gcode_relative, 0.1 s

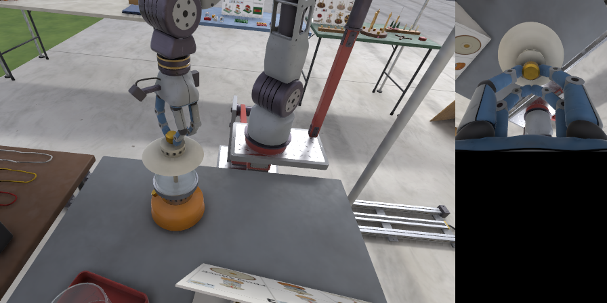R 599 -256 274, 0 0 -100, -71 -70 0, 21, tips 18 -19 147, 18 19 146, -18 6 142, -18 -5 142. Base. Camera 1047 -144 623, -75 0 -66, -6 99 8

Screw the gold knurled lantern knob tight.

G91 G1 X3.4 Y1.3 Z0.0 A-0.2 B0.2 C-12.2 S6.7
